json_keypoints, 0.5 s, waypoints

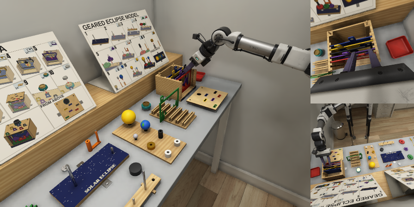R 869 -279 871, 63 10 -77, 16 -99 -1, 36. Base. Camera 348 462 1260, 60 -58 -55, -71 -70 -4
{"arm": {"points": [793.4, -290.9, 963.2, 864.2, -251.0, 870.7, 872.9, -306.1, 870.3]}, "base": [0.0, 0.0, 0.000]}

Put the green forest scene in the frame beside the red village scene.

{"arm": {"points": [784.5, -261.5, 1004.0, 855.2, -221.5, 911.4, 863.9, -276.6, 911.1]}}
